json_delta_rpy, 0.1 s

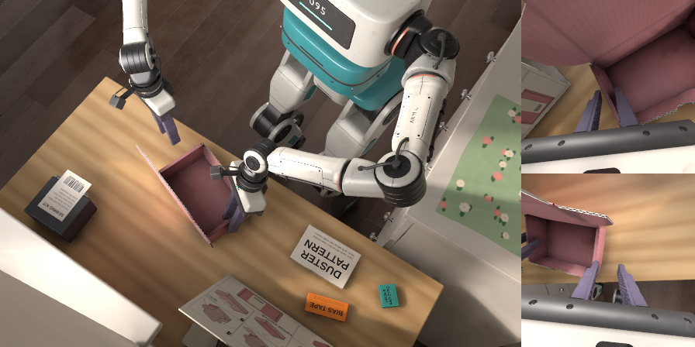R 509 -116 116, 2 24 -97, -7 -97 -25, 40. L 538 145 53, 39 2 -92, -41 -89 -19, 28. Base. Camera 786 477 1338, -28 -27 -92, -73 68 2

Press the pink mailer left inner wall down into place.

{"left": {"position": {"x": -5.5, "y": -0.7, "z": -7.1}, "rotation": {"roll": -2.7, "pitch": 0.3, "yaw": 8.3}, "grip": 0.21}}
